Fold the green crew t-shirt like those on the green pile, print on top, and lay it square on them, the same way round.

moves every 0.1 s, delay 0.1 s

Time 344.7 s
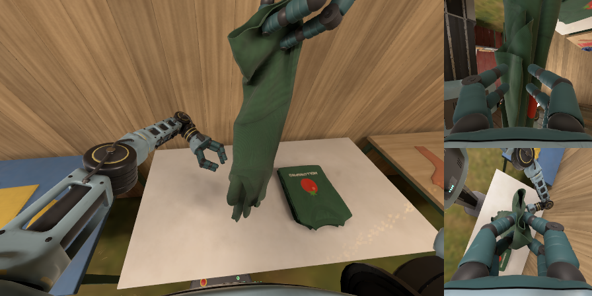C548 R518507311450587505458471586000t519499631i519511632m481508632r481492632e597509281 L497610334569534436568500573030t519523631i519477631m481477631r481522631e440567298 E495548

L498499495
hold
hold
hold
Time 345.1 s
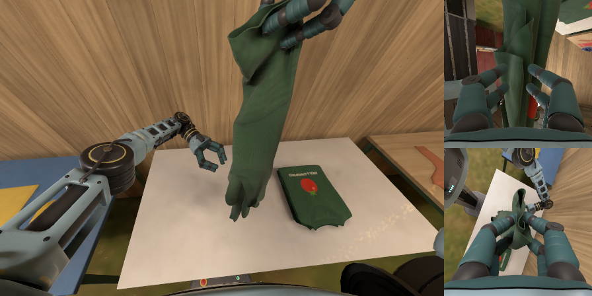C548 R518507311450587505458471586000t519499631i519511632m481508632r481492632e596510281 L497610334569534436568500573030t519523631i519477631m481477631r481522631e438566298 E495548

hold
hold
hold
hold
R499499498
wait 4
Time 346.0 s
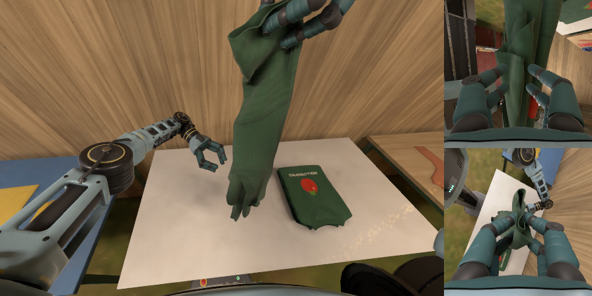C548 R518507311450587505458471586000t519499631i519511632m481508632r481492632e596509281 L496610334569534436568500573030t519523631i519477631m481477631r481522631e437566298 E495548

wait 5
L503500494499500499500t500505500i500495500m500495500r500505500
L507501491499500498500t500508500i500492500m500492500r500508500
L511502488498500497500i500493500m500493500
L511502488498500497500
L512502488497500497500
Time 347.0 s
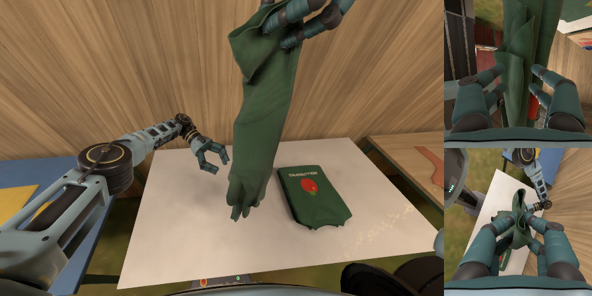C548 R518507311450587505458471586000t519499631i519511632m481508632r481492632e596509281 L499610332570532436568500573043t519530631i519471631m481471631r481529631e436567298 E495548

L511502488497500497500
L511502488497500497500
L511502488498500497500
L511502488498500497500
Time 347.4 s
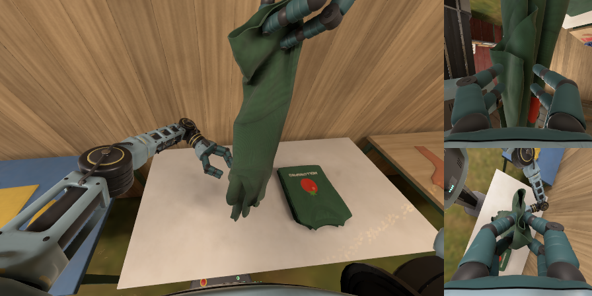C548 R518507311450587505458471586000t519499631i519511632m481508632r481492632e596509281 L503611329570528435568500573045t519531631i519470631m481470631r481530631e436569298 E495548

L511503488497500497500
L511503488497500497500
L511502488497500497500
hold
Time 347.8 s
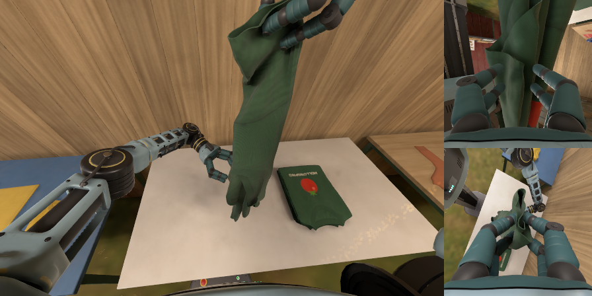C548 R518507311450587505458471586000t519499631i519511632m481508632r481492632e596509281 L507612325571523434568500573045t519531631i519470631m481470631r481530631e437570297 E495548

hold
hold
hold
hold
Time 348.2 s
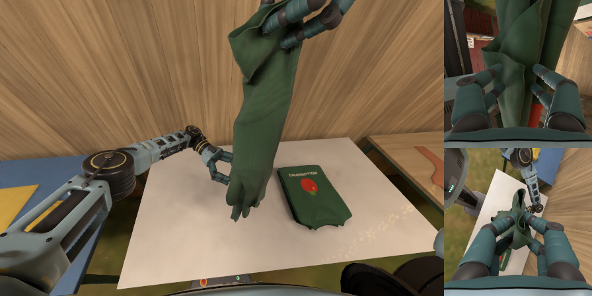C548 R518507311450587505458471586000t519499631i519511632m481508632r481492632e596509281 L509612324571521433568500573045t519531631i519470631m481470631r481530631e437571297 E495548

hold
hold
L499500498
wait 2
L499499498
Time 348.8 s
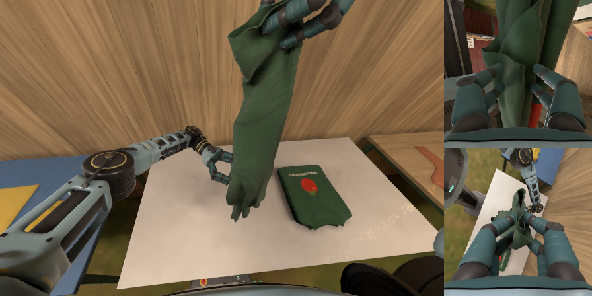C548 R518507311450587505458471586000t519499631i519511632m481508632r481492632e596509281 L509612324572521433568500573045t519531631i519470631m481470631r481530631e437571297 E495548

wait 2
Lt500495500i500505500m500505500r500495500
hold
Lt500495500i500505500m500505500
Lt500495500i500505500m500505500r500496500
Lt500495500i500505500m500506500r500496500
Lt500495500i500505500r500496500
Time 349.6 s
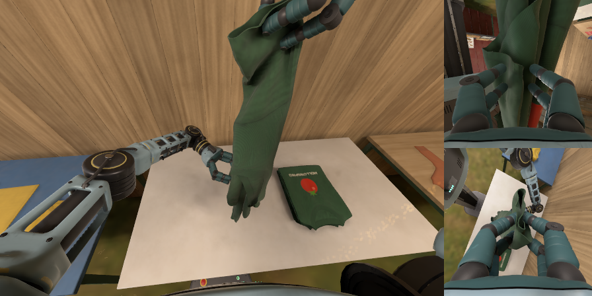C548 R518507311450587505458471586000t519499631i519511632m481508632r481492632e596509281 L509612324572521433568500573034t519525631i519475631m481475631r481525631e437571297 E495548

Lt500495500i500505500m500505500r500496500
Lt500495500i500505500m500505500r500496500
Lt500495500i500505500m500505500r500496500
Lt500495500i500505500m500505500r500496500
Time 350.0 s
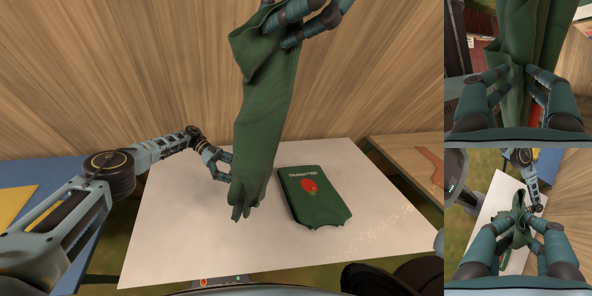C548 R518507311450587505458471586000t519499631i519511632m481508632r481492632e596509281 L509612324571521433568500573022t519519631i519480631m481481631r481521631e437571297 E495548

Lt500495500i500505500m500505500r500496500
Lt500495500i500505500m500505500r500496500
Lt500495500i500505500m500505500r500496500
Lt500495500i500505500m500505500r500501500
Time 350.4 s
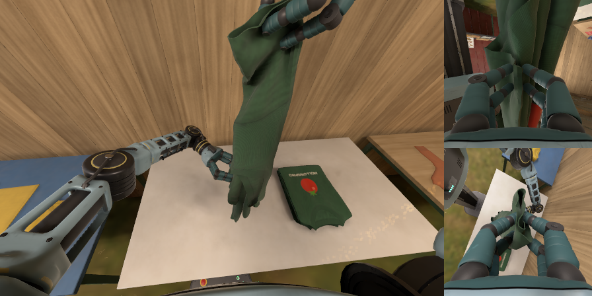C548 R518507311450587505458471586000t519499631i519511632m481508632r481492632e596509281 L509612324571521433568500573011t519513631i519486631m481486631r481516631e437571297 E495548

Lt500494500i500505500m500506500
Lt500494500i500505500m500506500
Lt500494500i500506500m500506500
Lt500493499i500507499m500506499
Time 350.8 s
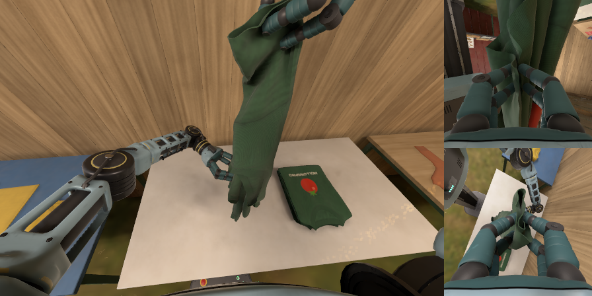C548 R518507311450587505458471586000t519499631i519511632m481508632r481492632e596509281 L509612324571521433568500573002t519507632i519489632m481492631r481517631e437571297 E495548

Lt500497499i500504499m500506500
Lt500490495i500514493m500510495r500490497
Lt500478487i500531481m500525483r500473487
Lt500469479i500543467m500536469r500460475
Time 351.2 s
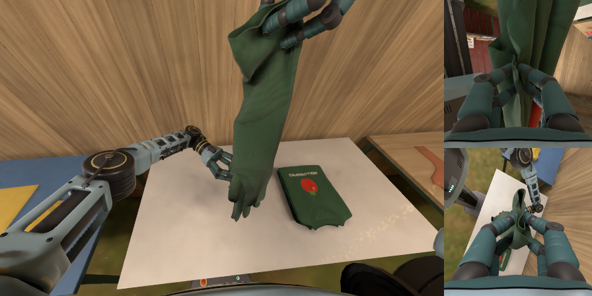C548 R518507311450587505458471586000t519499631i519511632m481508632r481492632e596509281 L509612324571521433568500573000t519506632i519490633m481498631r481516630e437571297 E495548

Lt500467476i500545462m500538465r500459471
hold
hold
Lt500468477
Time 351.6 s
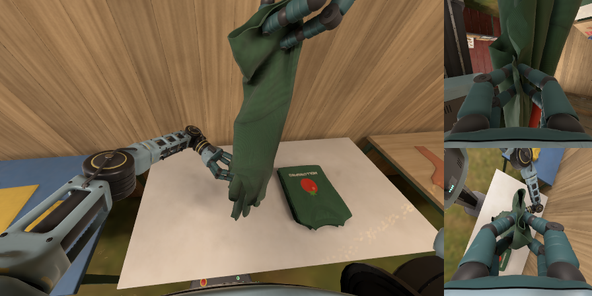C548 R518507311450587505458471586000t519499631i519511632m481508632r481492632e596509281 L509612324571521433568500573000t519506632i519490632m481498631r481514630e437571297 E495548

hold
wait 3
L499499497500500499500t500473481i500540469m500533472r500464476
Lt500490492i500520487m500512489r500481490
Lt500511498i500495497m500487499r500502499
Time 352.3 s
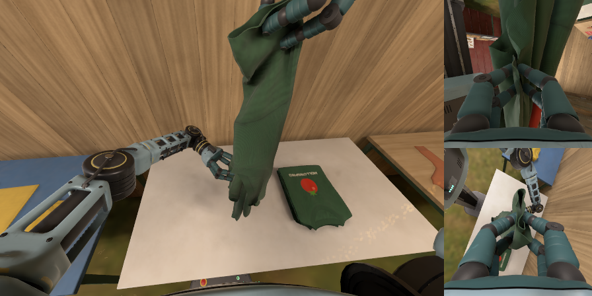C548 R518507311450587505458471586000t519499631i519511632m481508632r481492632e596509281 L509612324572521433568500573000t519506632i519491632m481498631r481514630e437571297 E495548

L498499498t500516499i500486499m500479500r500509501
Lt500518500i500483500m500478501r500512502
Lt500511501i500487501m500485501r500509502
L498499499t500503501i500495501m500494501r500504501
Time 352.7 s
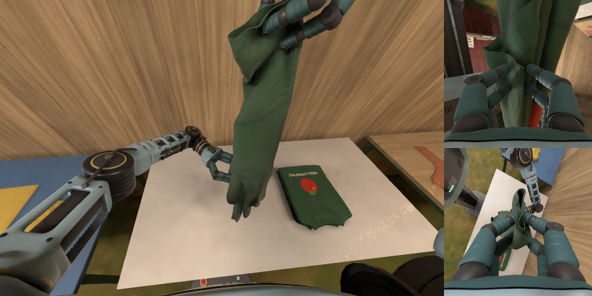C548 R518507311450587505458471586000t519499631i519511632m481508632r481492632e596509281 L509612324572520433568500573028t519523630i519479630m481479630r481521631e437572297 E495548

L497499501m500500501
L497499502
L497499502i500501500m500501500
L496499501
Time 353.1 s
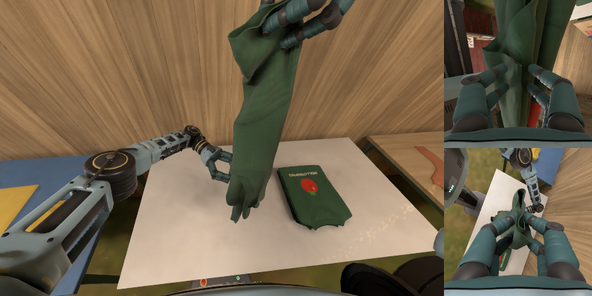C548 R518507311450587505458471586000t519499631i519511632m481508632r481492632e596509281 L508612325572520433568500573031t519523631i519476631m481477631r481524631e437572297 E495548

L496499501
hold
L498499499
hold
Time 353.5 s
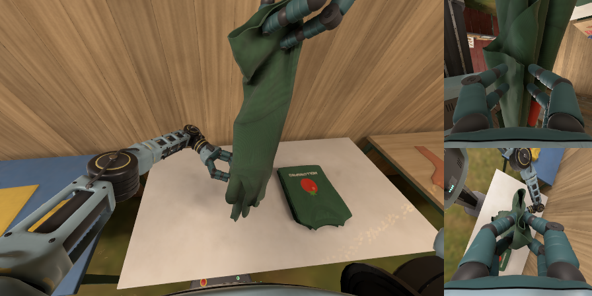C548 R518507311450587505458471586000t519499631i519511632m481508632r481492632e596509281 L507612326572520433568500573031t519523631i519477631m481477631r481524631e439572297 E495548

hold
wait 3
L499499498t500494500i500505500m500505500r500495500
L500499498
L500499499t500494500i500505500m500505500r500495500
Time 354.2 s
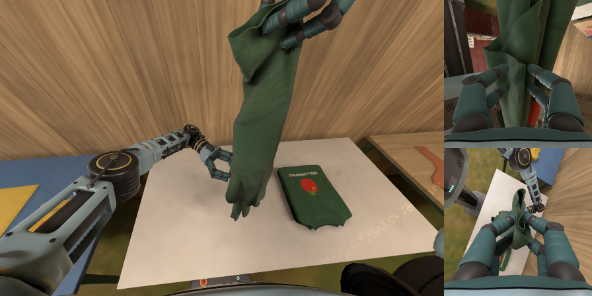C548 R518507311450587505458471586000t519499631i519511632m481508632r481492632e596509281 L507612326572520433568500573026t519521631i519479631m481479631r481522631e439572297 E495548

Lt500494500i500505500m500505500r500495500
L500499499t500494500i500505500m500505500r500495500
L500499499t500494500i500505500m500505500r500495500
Lt500494500i500505500m500505500r500495500
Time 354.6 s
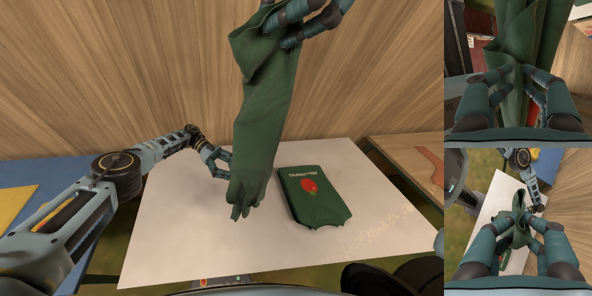C548 R518507311450587505458471586000t519499631i519511632m481508632r481492632e596509281 L508612326572520433568500573013t519513631i519484631m481484631r481516631e440572297 E495548

L500499498t500494500i500505500m500505500r500495500
L500499498t500494500i500505500m500505500r500495500
Lt500494500i500505500m500505500r500495500
Lt500494499i500505500m500505500r500495500
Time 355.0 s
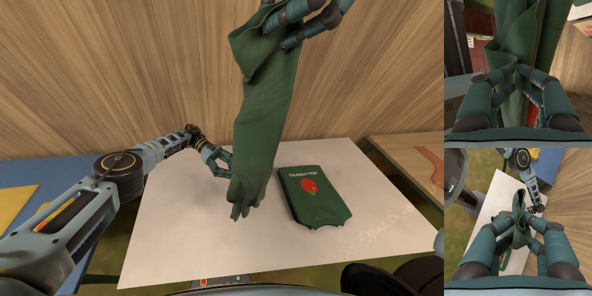C548 R518507311450587505458471586000t519499631i519511632m481508632r481492632e596509281 L508612327572520433568500573001t519507632i519489631m481490631r481510631e441572297 E495548

Lt500494499i500506499m500505500r500495500
Li500508499m500505500r500494500
Lt500497498i500503498m500507499r500493499
Lt500497498i500503498m500508499r500492499
Lt500490495i500513494m500512494r500488494
Lt500479489i500530483m500528482r500472482
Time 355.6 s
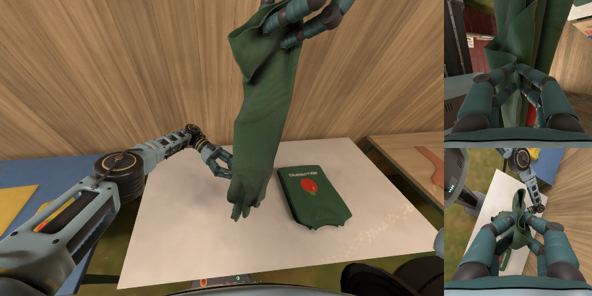C548 R518507311450587505458471586000t519499631i519511632m481508632r481492632e596509281 L508612327572520433568500573000t519505632i519489632m481492633r481508633e442572297 E495548

Lt500470480i500543469m500541467r500459467
Lt500468477i500546463m500543462r500457462
Li500545463
hold
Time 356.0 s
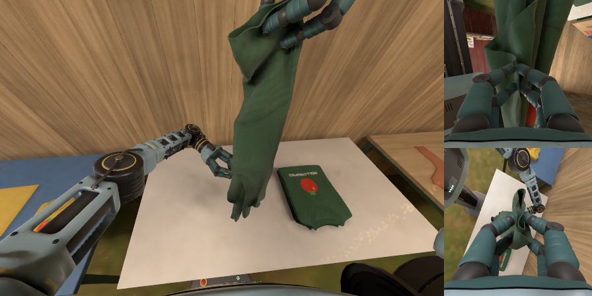C548 R518507311450587505458471586000t519499631i519511632m481508632r481492632e596509281 L508612327572520433568500573000t519504632i519490632m481493632r481506632e442572297 E495548

hold
hold
Lm500542464
Lr500459464
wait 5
R501503499500501500500 L484499496502497503500
R503506499500503500500 L469499495504494506500e446482502
R504509500500504500500 L457497494505492508500e431475497
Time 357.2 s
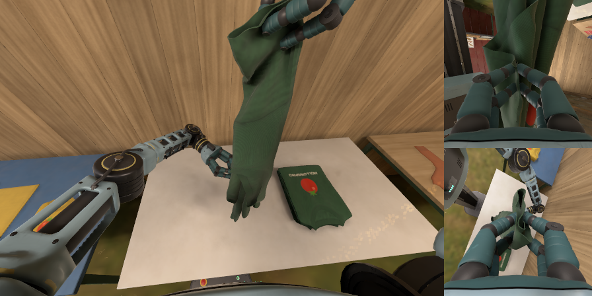C548 R518508311450587505458471586000t519499631i519511632m481508632r481492632e596510281 L507612326572521434568500573000t519504632i519490632m481494632r481506631e440572297 E495548

R503509500500504500500 L453496492505491508500e435474492
R504510500500504500500 L454494492505491507500e442476487
R506510500500504500500 L455492492505491507500
R507510500500504500500 L458490493505491508500
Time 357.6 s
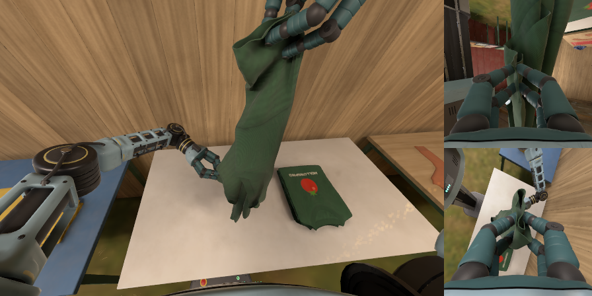C548 R520511312450586507463471588000t519499631i519511632m481508632r481492632e601512280 L492612325576532444559501581000t519504632i519490632m481494632r481505631e413562294 E495548

R507510500500504500500 L459488493505491508500
R507509500500503500500 L461486493505492508500
R506509500500503499500 L461485492504492508500
R506509500499504499500 L463483492504492508500
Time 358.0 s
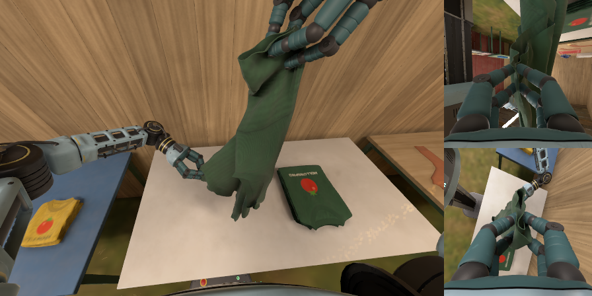C548 R522515313450586509466471590000t519499631i519511632m481508632r481492632e603514280 L480609323578541453551501586000t519504632i519490632m481494632r481505631e401556288 E495548

R506510500499504499500 L464482492504492508500
R506510500499504500500 L465481492505492508500
R507510500500504500500 L466481491505492508500e475480470
R507510500500504500500 L467479491505491507500i500546462
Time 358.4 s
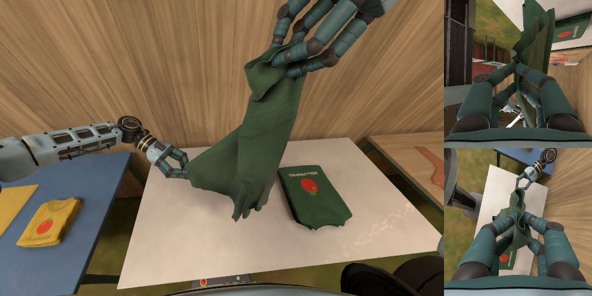C548 R524518313451587510470472591000t519499631i519511632m481508632r481492632e605516278 L467603321578551463542501591000t519502631i519489633m481494632r481505631e390549278 E495548

R508510500500504500500 L469478492504491507500t499472480
R507510500500504500500 L470476491504491508500
R507510500500504500500 L471475491504492508500
R506510501500504500500e507504495 L472474492505492508500
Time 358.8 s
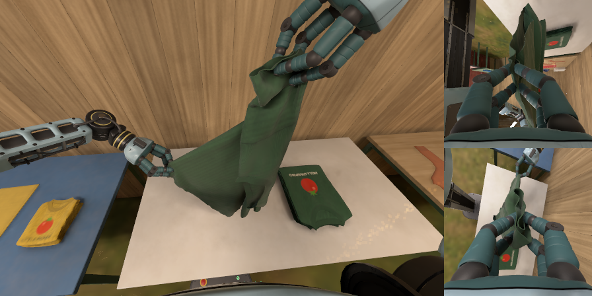C548 R526521314451586512475472593000t519499631i519511632m481508632r481492632e608519278 L456596319577559475532499595000t520500630i519488633m481494632r481505631e382543266 E495548

R506510501500504500500 L474473492504492508500
R507509501500504500500 L476471492504492508500
R507510500499504500500 L478470491504491508500
R508509500499504500500 L479468491505491508500
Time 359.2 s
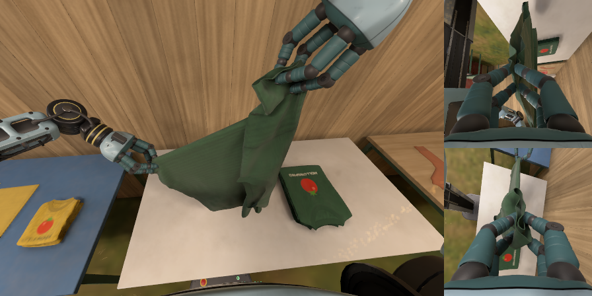C548 R528525315452586514479473594000t519499631i519511632m481508632r481492632e610521276 L447588317572567486522496597000t519500630i519488633m481493632r481505631e377541255 E495548

R507510500500504500500 L481467491505491508500
R507510501500504499500 L483466491505492508500
R507510501500504499500 L485466491504492507500
R507510501499504500500 L487465492504492507500
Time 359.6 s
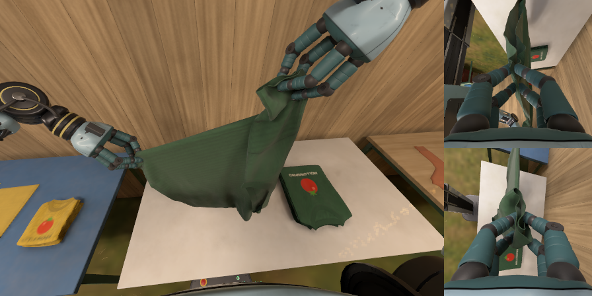C548 R531529316452586516484473595000t519499631i519511632m481508632r481492632e612523275 L440577315567575498512492599000t519500630i519488633m481493632r481505631e374542246 E495548

R507510501500504500500 L488464492505491507500
R507510501500505500500 L491463492505491508500
R508510500500504500500 L493462491505491508500m500542463
R508509500500504500500 L495462491504491508500
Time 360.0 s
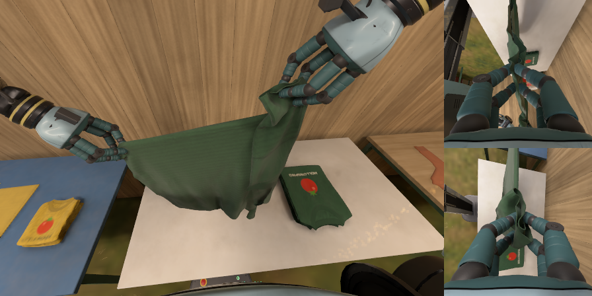C548 R533533317453587518488474596000t519499631i519511632m481508632r481492632e614525273 L436566313560580509503487599000t519500630i519488633m481493632r481505631e373542241 E495548

R507510500499504500500 L497462492505491508500r500460465
R507510501499504500500 L499461492505491507500
R507510501499504500500 L501461492505491507500
R507510501500504499500 L503460492504491507500e505479503
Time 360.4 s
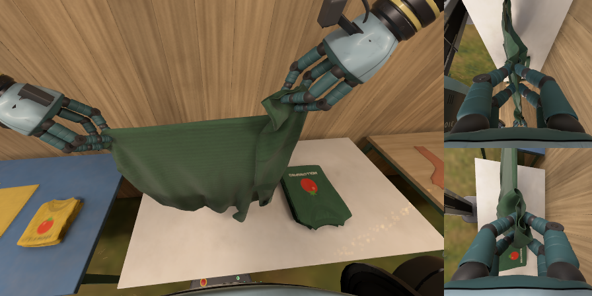C548 R535536318454586519493474596000t519499631i519511632m481508632r481492632e616528272 L434553311550584519494481598000t519500630i519488633m481493632r481505631e373540240 E495548

R507509500500504499500 L504462493504492507500
R505506499 L504473494503494505500
R503503499500502500500 L502486496502497503500
hold
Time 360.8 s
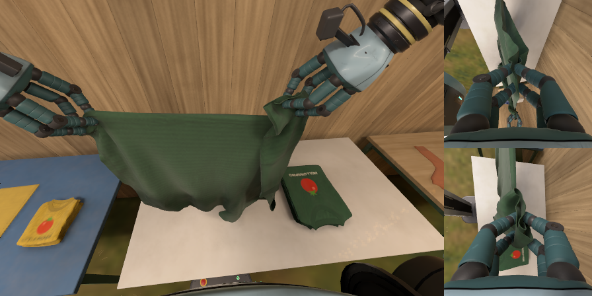C548 R537539318455587521497475597000t519499631i519511632m481508632r481492632e617530271 L435540309541587527486476596000t519500629i519488633m481493632r481504631e375533241 E495548

hold
R500499499
hold
L501499498
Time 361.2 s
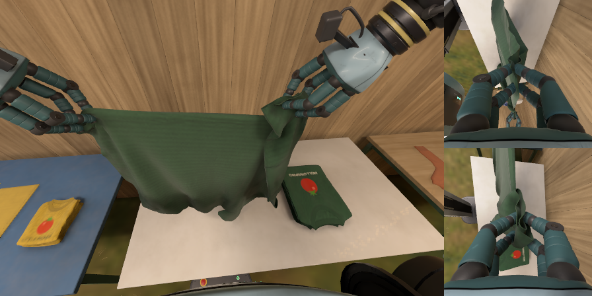C548 R537540318455587521497475597000t519499631i519511632m481508632r481492632e618530271 L435540309540587528486475596000t519500629i519488633m481493632r481504631e375532241 E495548

hold
hold
hold
hold
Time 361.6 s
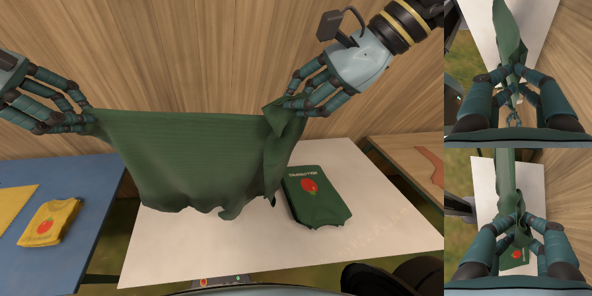C548 R537540318455587521497475597000t519499631i519511632m481508632r481492632e617530271 L435540309540587528486475596000t519500629i519488633m481493632r481504631e375532241 E495548

hold
hold
hold
hold
